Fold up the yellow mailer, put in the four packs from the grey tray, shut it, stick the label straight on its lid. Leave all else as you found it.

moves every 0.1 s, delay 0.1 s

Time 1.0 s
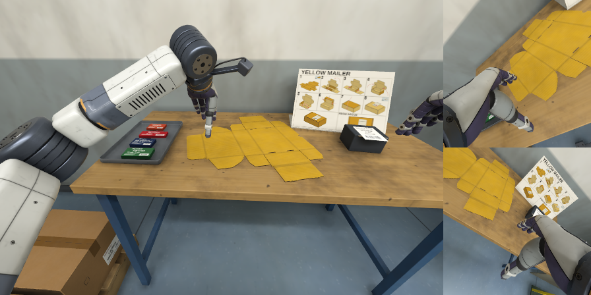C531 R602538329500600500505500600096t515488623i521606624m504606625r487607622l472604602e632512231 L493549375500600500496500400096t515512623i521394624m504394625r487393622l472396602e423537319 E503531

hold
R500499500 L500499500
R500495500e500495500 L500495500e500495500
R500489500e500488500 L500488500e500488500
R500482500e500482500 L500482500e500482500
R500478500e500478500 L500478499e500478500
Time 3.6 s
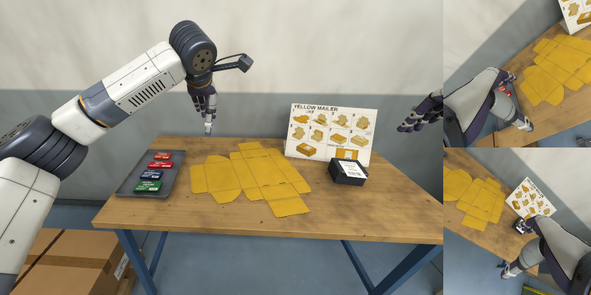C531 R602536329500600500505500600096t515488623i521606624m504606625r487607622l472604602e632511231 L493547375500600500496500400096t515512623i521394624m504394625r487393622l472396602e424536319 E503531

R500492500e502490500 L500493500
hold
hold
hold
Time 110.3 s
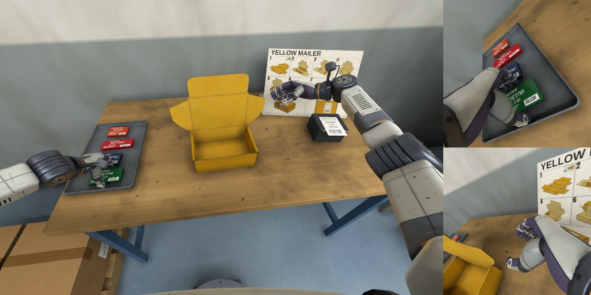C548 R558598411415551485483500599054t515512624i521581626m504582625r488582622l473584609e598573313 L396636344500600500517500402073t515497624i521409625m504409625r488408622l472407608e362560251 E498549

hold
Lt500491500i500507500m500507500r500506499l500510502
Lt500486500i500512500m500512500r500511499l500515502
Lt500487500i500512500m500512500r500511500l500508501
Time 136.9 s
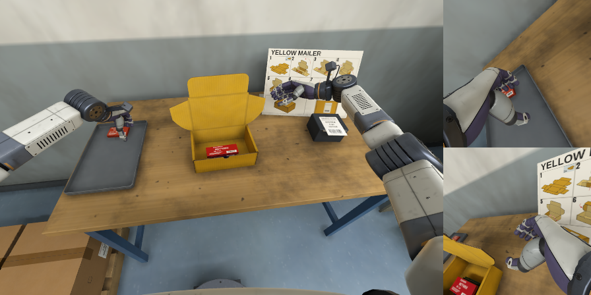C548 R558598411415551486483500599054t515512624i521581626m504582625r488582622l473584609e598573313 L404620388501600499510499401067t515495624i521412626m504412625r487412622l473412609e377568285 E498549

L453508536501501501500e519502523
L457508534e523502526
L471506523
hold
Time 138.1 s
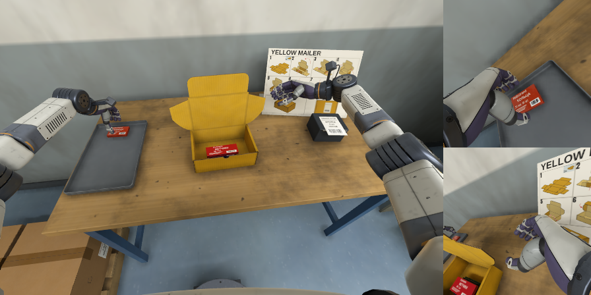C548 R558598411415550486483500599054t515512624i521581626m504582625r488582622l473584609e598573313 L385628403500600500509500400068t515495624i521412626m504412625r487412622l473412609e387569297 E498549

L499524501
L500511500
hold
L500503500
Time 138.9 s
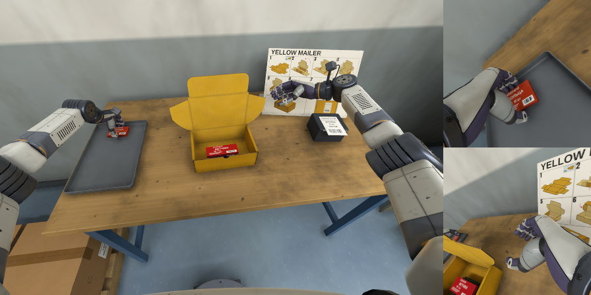C548 R558598411415550485483500599054t515512624i521581626m504582625r488582622l473584609e598573313 L385636403500600500509500400053t515488625i521419626m504419626r487419622l473419611e390573298 E498549

Lt500495500i500500499m500499500l500501499
Lt500488498i500502499m500500499r500501500
Lt501481497i500505499m500502499
Lt500483498i500507500
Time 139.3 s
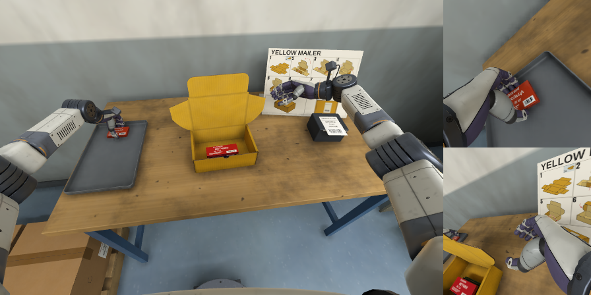C548 R558598411415550485483500599054t515512624i521581626m504582625r488582622l473584609e598573313 L385636403500600500509500400051t516486624i521420625m504420625r487421622l473421609e390573298 E498549

Lt500483497i500511499m500507499r500503499l500503500
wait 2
L500492500t499482497
L502483499
L510469493
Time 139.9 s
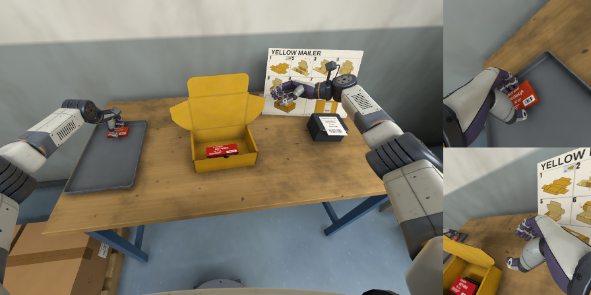C548 R558598411415550485483500599054t515512624i521581626m504582625r488582622l473584609e598573313 L385635403500600500509500400050t516486624i521420625m504421625r487421621l473424609e390573298 E498549

L520462484
L532467474e474485476
L541478468500499499500e477489476
L547487464
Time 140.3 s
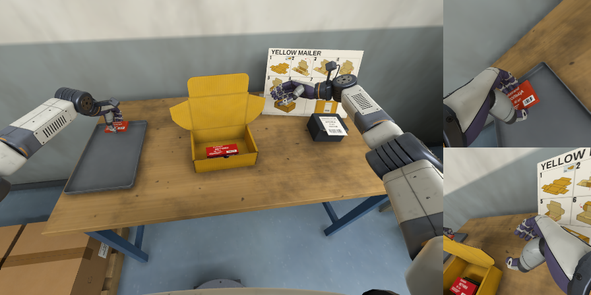C548 R558598411415550485483500599054t515512624i521581626m504582625r488582622l473584609e598573313 L391623398499600500510500400050t515485624i521420625m504421625r487421621l473424609e382568292 E498549

L548490464499499499500
L548491464499499500500
L549490464500498500500
L550491466
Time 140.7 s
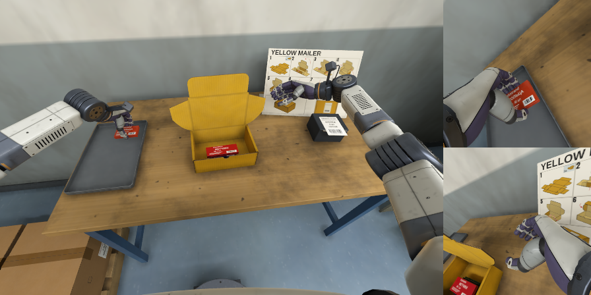C548 R558598411415550485483500599054t515512624i521581626m504582625r488582622l473584609e598573313 L410618384500600500511500401050t515485624i521420625m504421625r487421621l473424609e376567284 E498549

L551491469499498499500e503501504
L554492473e508501512
L556493478499499500500e514503519
L559495483499499500500e522508526
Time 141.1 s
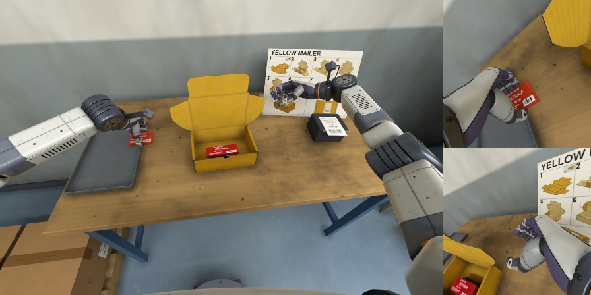C548 R558598411415550485483500599054t515512624i521581626m504582625r488582622l473584609e598573313 L430614371500600500514500401050t515485624i521420625m504421625r487421621l473424609e376567285 E498549

L560495489500498500500e528508531
L560497495
L560498499500499500500
L561499503499499500500
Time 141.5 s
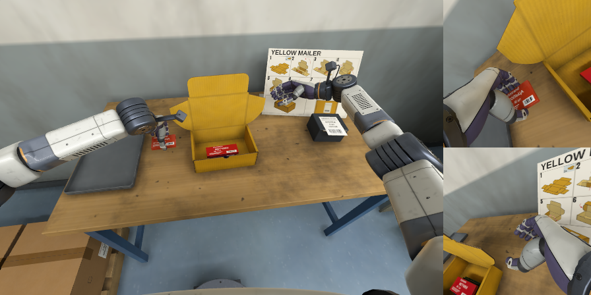C548 R558598411415550485483500599054t515512624i521581626m504582625r488582622l473584609e598573313 L453613366500600501516501401050t515485624i521420625m504421625r487421621l473424609e386570296 E498549

L560499506t498482497m501506499r501502500e548505534
L560499508e550502531
L560499508e551501527
L560500507e553501524
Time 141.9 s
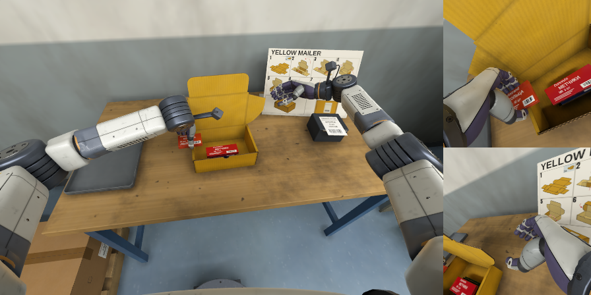C548 R558598411415551485483500599054t515512624i521581626m504582625r488582622l473584609e598573313 L477612368500600500517500401050t514485624i521421625m504420625r488420622l473424609e405573309 E498549

L557503507
L547517505
L533531502t501482497i499509499
L517535499
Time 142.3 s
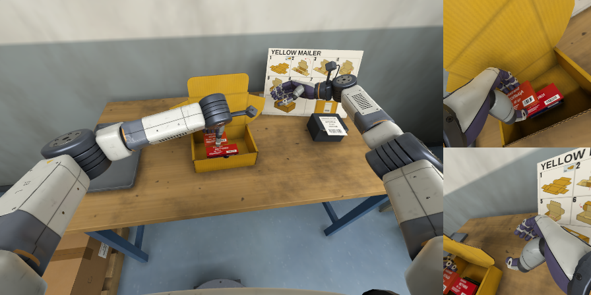C548 R558598411415550485483500599054t515512624i521581626m504582625r488582622l473584609e598573313 L499614371500600499517500401050t514485624i521421625m504420625r488420622l473424609e425574317 E498549

L506528498
L500514499
L499506499
hold
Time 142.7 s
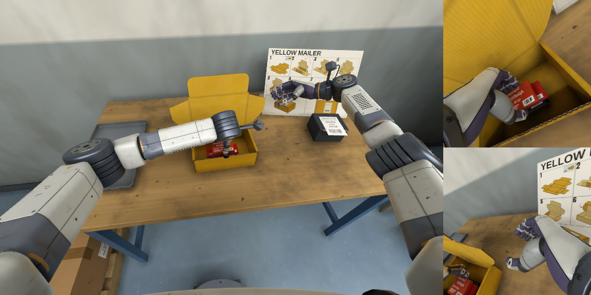C548 R558598411415551485483500599054t515512624i521581626m504582625r488582622l473584609e598573313 L504626370500600499517499401050t515485624i521421625m504420625r488420622l473424609e429580316 E498549

hold
R482504506 L500502500500499500500t502472494i499515498m500509498r500504499
R464507511 L500504500t504461489i499521496m500513497r500506499
R449507510 L500506500t504460488
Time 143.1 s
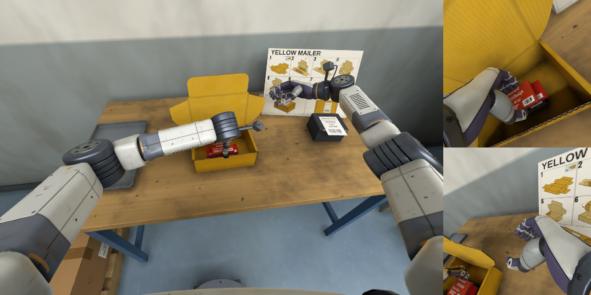C548 R554599412415550486483500599054t515512624i521581626m504582625r488582622l473584609e597573313 L503626370500600500518500402049t515485624i521421625m504421625r488421621l473424609e429580316 E498549

R453504503 L499507500i500522496m500514497l500501500
R474503488e514510490
R497502476
R507502468 L500507500
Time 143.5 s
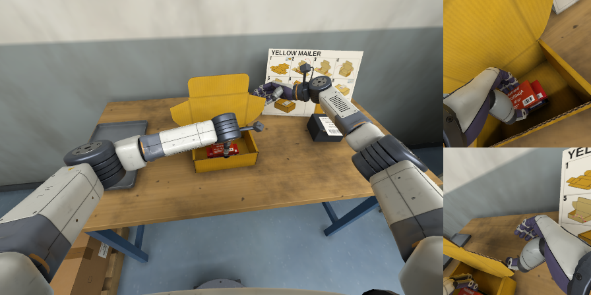C548 R540600411415551485483500599054t515512624i521581626m504582625r488582622l473584609e593576315 L504626371500600500517500402048t515485624i521421625m504421625r487421621l473425609e430581316 E498549

R500501465 Lt502463489i499520496m501512497
R488501468 L499507500t502465490
R479501473t501498501 Lt502466491i500519497
R471501480 Li500518497m500511498
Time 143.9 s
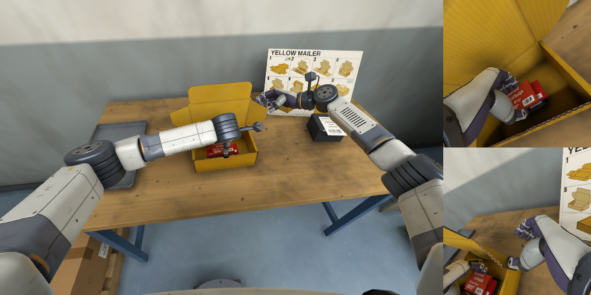C548 R538600398415551486483499599052t514515624i521581626m504582625r488582622l473584609e607580304 L504626371500600500518500402049t515485624i520421625m504421625r487421621l473425609e429581316 E498549

R468501486t502499501r500498500l500497500 Lt502466491r500504500
R473501492t502505500i500497500m500498500
R483501496t502511498i500494499m500497499r500495500l500495500
R490501499t503521496i500489499m500494499 Lt502467492
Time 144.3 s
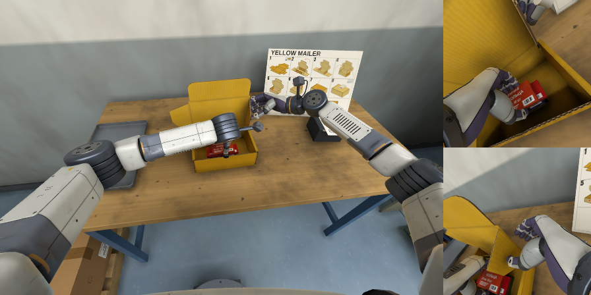C548 R528600393415551485483500599048t514517624i521580626m504581625r488580622l473582609e609581302 L504626371500600500518500402049t515485624i521421625m504421625r487421621l473425609e430581316 E498549

R491502499t502523494i500487498m500492498r500495499l500496500e499497503
R491501500t502524494i499486498m500491499l500497500 Li500517497
R491501500t502516495r500495500l500495500 Lt502468492
R491500501t502510498i500490499m500494500r500493500l500493500
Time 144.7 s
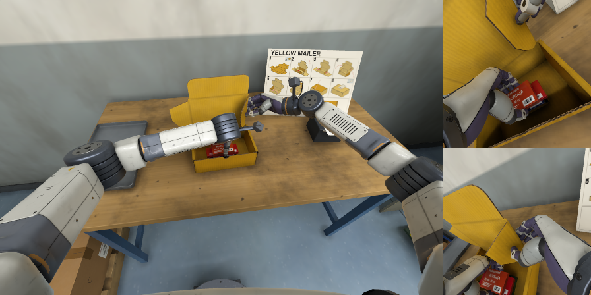C548 R525601392415551486483500599016t515539620i521569624m505572624r488575621l473577609e609580302 L503627371500600500518500402049t515485624i521421625m504421625r487421621l473425609e429581316 E498549

R490500501t501503500m500495500r500492500l500492500 Lt502467492
R489500502t501500501r500493500l500493500
R489501502m500497500r500495500l500495500
R489501502i500496499r500496500l500496500
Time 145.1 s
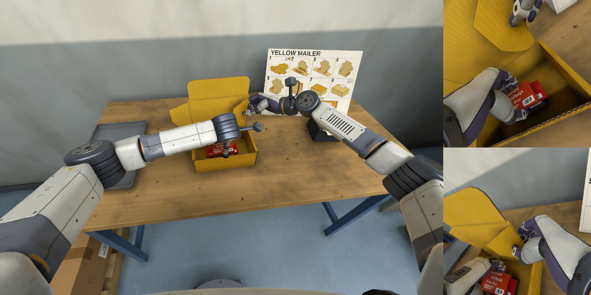C548 R522601392415550486483500599009t514541620i521564624m505566624r488566622l473568609e608580303 L503627371500600500518500402049t515485624i521421625m504421625r487421621l473425609e429581316 E498549

R490501503t502503499m500498500
R491501503t503510497i500494499m500497500 Lt502466491i500518497
R493501503t503514495i500492498m500496499r500497499
R494501503t504521490i499487496m500494498r500495499
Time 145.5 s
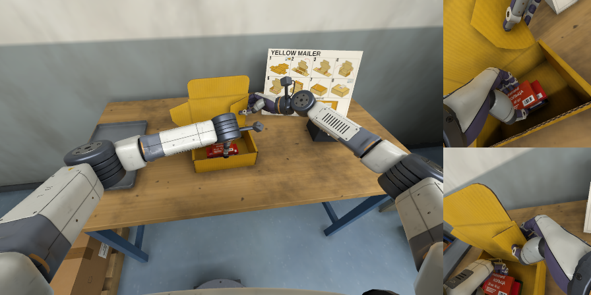C548 R519601393415550486483500599004t515543620i521562624m505563624r488563622l473565609e606580305 L503627371500600500518500402049t515485624i521421625m504421625r487421621l473425609e429581316 E498549

R494501504t503517492i499488496m500496498r500496499
R494501503t503516493i499487496m500494499l500497500
Rt502511496i500490497m500496499r500498499l500498500
R498501499t501504499i500497499m500499500r500499500l500499500
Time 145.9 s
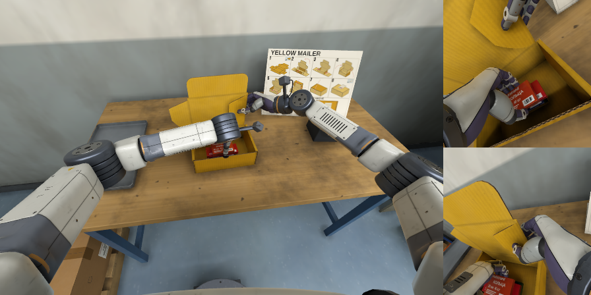C548 R518601394415550486483499599002t515545620i520561624m504562624r487562621l473564609e605580306 L503627371500600500518500402049t515485624i521421625m504421625r487421621l473425609e429581316 E498549

R501501498t500500499i501500500m500500499r501500500l500502500
R502501498t500499500i500502500m500502500r500502500l500504500
R504501499t500501499i500499499m500499499r500499500l500501500
R506501499t501500500i500501500m500501500r500501500l500502500
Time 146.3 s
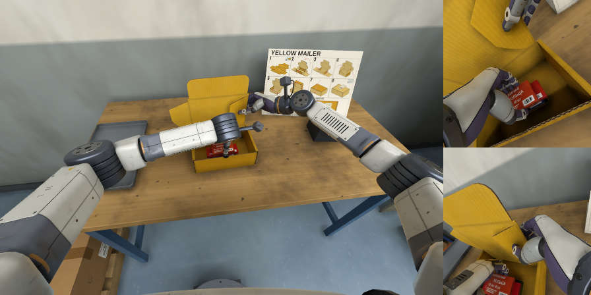C548 R519601393415550486483500599006t514543620i521563624m504564624r488564622l473566609e606581305 L504626371500600500518500402049t515485624i521421625m504421625r487421621l473425609e430581316 E498549

R507501499t500494500i500504500m500505500r500506500l500506500
R508501499t500485503i500509501m500509501r500506499l500508500
R509501500t500483503i500509501m500508501r500507499
R508501500t501479503i500510501m500508501r500506500l500506500
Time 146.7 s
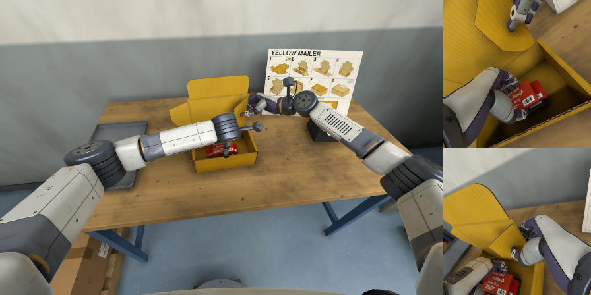C548 R521601392415551486483499599022t514533622i521570625m504571625r487570622l473572609e607581304 L504626371500600500518500402049t515485624i521421625m504421625r487421621l473425609e430581316 E498549

R507501501t502480501i500506500m500504500r500505500l500505500
R507501502t502482500i500502500r500504500l500505500
R508501503t501485499i500502500m500503500r500505500l500505500
R508501503t500497500
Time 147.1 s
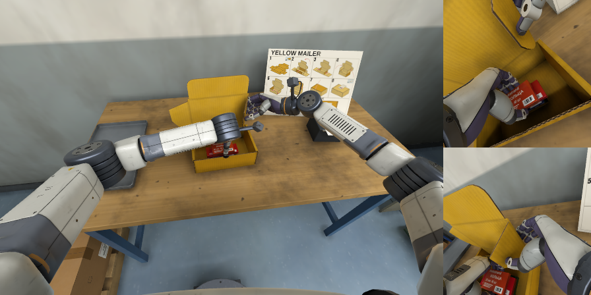C548 R524601392415550486483500599052t516510624i521577625m504576625r487576621l473578609e608581303 L503626371500600500518500402049t515485624i521421625m504421625r487421621l473425609e430581316 E498549

R508500503t499503500i500504500m500505500r500505500l500504500
R508500503t499507501l499504500
R510501504
R519502507i500501500
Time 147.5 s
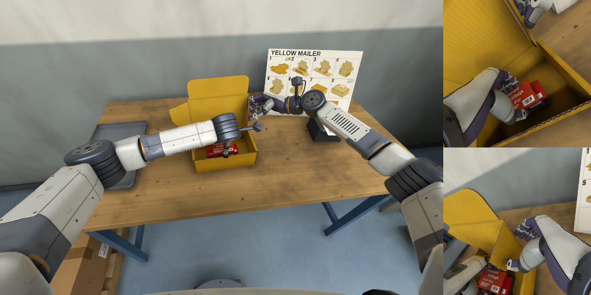C548 R527600393415551486483500599055t515511624i521580625m504581625r487581621l473583609e609581302 L503626371500600500518500402049t515485624i521421625m504421625r487421621l473425609e430581316 E498549

R528501509
R523501507e503498499
Re502497500
hold
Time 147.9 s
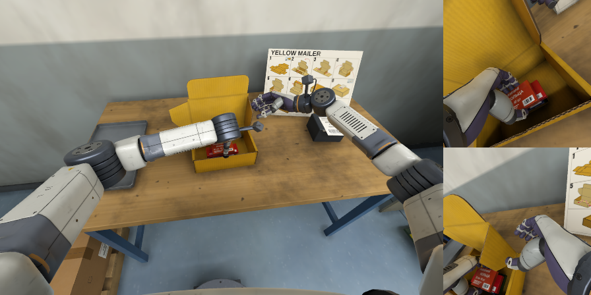C548 R536601395415550485483500599054t515512624i521581625m504581625r487582621l472584609e610581301 L503626371500600500518500402049t515485624i521421625m504421625r487421621l473425609e429581316 E498549

hold
hold
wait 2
R500501503
hold
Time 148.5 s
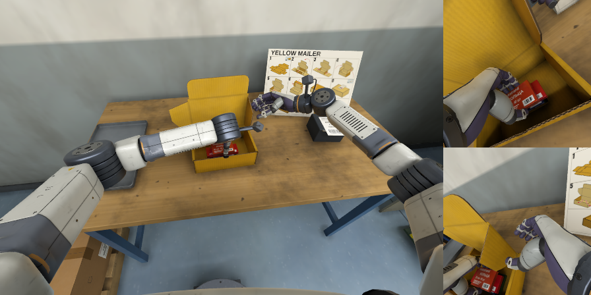C548 R536601395415551486483500599054t515512624i521581625m504581625r487582621l472584609e610580302 L504627371500600500518500402049t515485624i521421625m504421625r487421621l473425609e430581316 E498549

hold
hold
Rt500494500i500506500m500506500r500506500l500505500 L500506499t500474494i500514498m501509498
R503501500t500482500i500518500m500518500r500516500l500515496 L500504499t500491499i500505500m500503500r500501500
R517501498504501497500t500477499i500521500m500523500r500524500l500519493 L500502499t500501500i500499500m500499500r500499500l500499500
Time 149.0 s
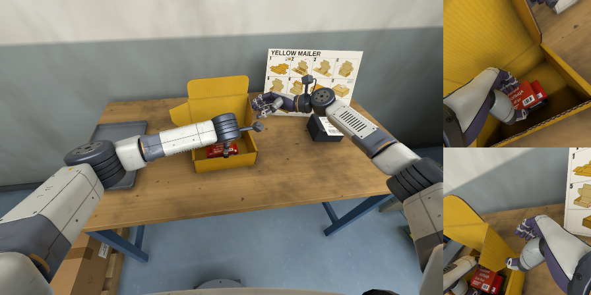C548 R536601396415550486483500599060t515510625i521584626m504584625r487585622l472588609e609580302 L503627371500600500518500402049t515485624i521421625m504421625r487421621l473425609e430581316 E498549

R531500494508504493500t500482498m500519500 L500501499t500503500i500497500m500497500r500497500l500496500
R534500486512506490500t500491498i500508499 L500499499t500505500i500495500m500495500r500495500l500494500
R525499478513507488500i500504499m500503500 L499494500t500508500i500492500m500492500r500492500l500489500e497494502
R514500472514507487500 L495475502t500505500i500494500m500495500r500496500e494485505
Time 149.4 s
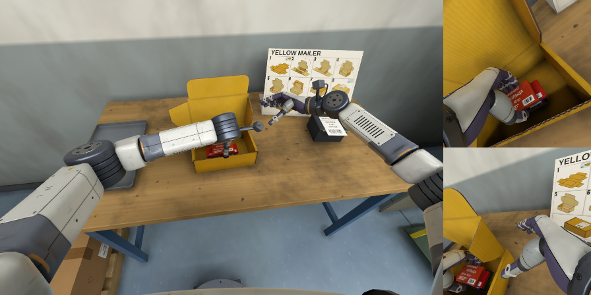C548 R546601392420560497488490599096t515489623i521604625m504606625r487606622l472604602e617579295 L503626370500600500518500402057t515489624i521417625m504417625r487417622l473420609e429580316 E498549

R508500470515507487500 L489460504500500499500t500502500i500499500m500499500e489480505
R505501471514506488500 L476463502501500496500t500499500i500502500l500498500e473485498
R504501472513505489500 L463480498501500493500
R500502473512505489500e513500475 L454494495502500489500t500495500i500505500m500505500r500504500l500503500
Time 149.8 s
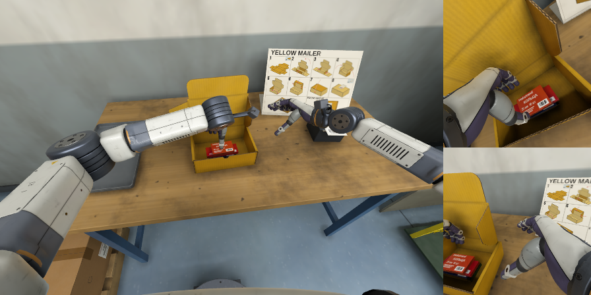C548 R550602382432571517494472596096t515488623i521606624m504606625r487606621l472604602e628572283 L497614371503600501518500402063t515493624i521414625m504414625r487414622l473412609e424575317 E498549

R496503474511505489500e507516475 L453498494502500486500t500494500i500502500m500501500l500504500
R495502475512505489500e502524476 L453499494503500484500t501482499i500508500m500504500
R491502475513506488500e498529478 L449499493503500481500t500494500i500503500
R484503475514507487500e492533483 L446500492503500480500t500486498i500509499m500506499
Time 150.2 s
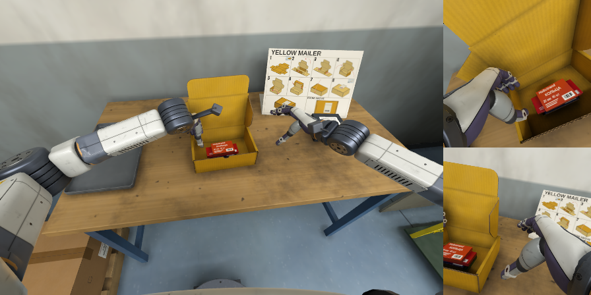C548 R550603372445577533495457590096t515488623i521606624m504606625r487606621l472604602e632576273 L480612369522597504518500402048t516482624i521419625m504417626r487418622l473416609e402577306 E498549

R476503479515507487500 L444500493503500479500t499508501i500498500m500501500
R471502485516507487500 L447500495504500479500m500499500
R464504489516507487500 L452499501504500479500t500510501
R458504491515507487500 L459497508503500479500
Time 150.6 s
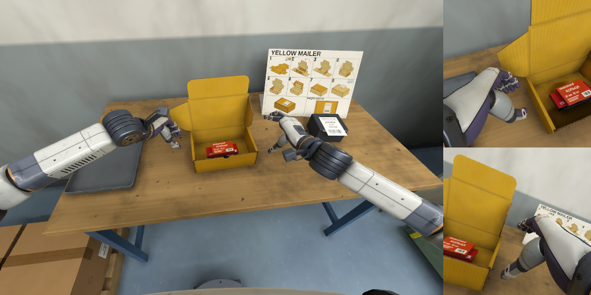C548 R541603365462576554495441580096t515488623i521606624m504606625r487606621l472604602e627590268 L460612367549587509517500402051t515485625i521420625m504419625r487418622l473416609e380578285 E498549

R451505491515507486500e449552512 L467493519503500479500
R448505492514507487500e443547513 L475491528504500479500e493494492
R444505493512506489500e440541513 L482488537504499479500
R445505498509504493500e441531514 L486485544504499479500
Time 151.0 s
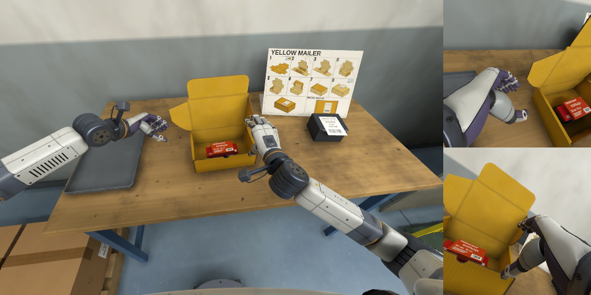C548 R523604362481568571490427568096t515488623i521606624m504606625r487606621l472604602e608610272 L448608375571569512517500401053t515487625i521419625m504419625r487418622l473416609e373575275 E498549

R452508514505502496500e450519519 L492484549503499482500
R464513533e459508523 L498484550503499486500
R477517548e470499525 L519488540502500492500
R486520550e477496523 L537493528
